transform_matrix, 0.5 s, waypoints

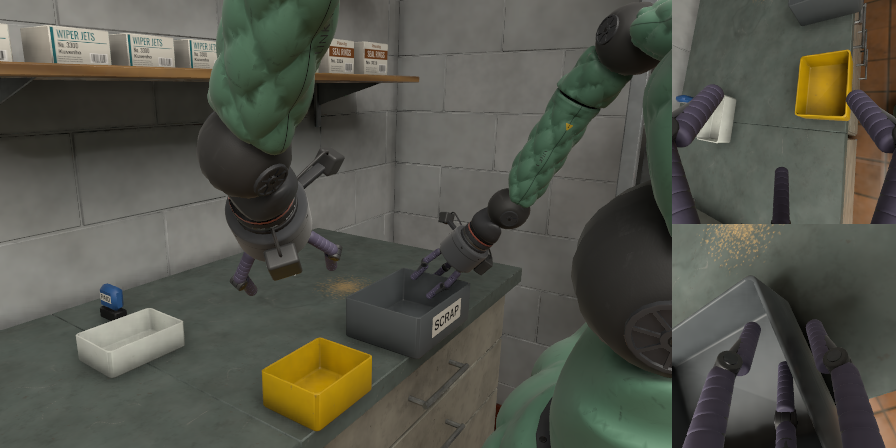R 506 -431 61, 66 1 -75, 1 -100 0, 45. L 443 77 261, 43 -65 -63, -88 -45 -14, 102. Camera 17 537 463, 59 -77 -25, -80 -60 0
right matrix: 0.749 0.014 0.663 0.506 0.011 -1.000 0.008 -0.431 0.663 0.001 -0.749 0.061; gripper: 0.045
left matrix: 0.187 -0.884 0.428 0.443 -0.614 -0.446 -0.651 0.077 0.767 -0.141 -0.626 0.261; gripper: 0.102

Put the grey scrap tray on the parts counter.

right matrix: 0.748 0.012 0.663 0.507 0.011 -1.000 0.005 -0.431 0.663 0.004 -0.748 0.056; gripper: 0.005
left matrix: 0.186 -0.884 0.429 0.443 -0.614 -0.446 -0.652 0.077 0.767 -0.142 -0.625 0.261
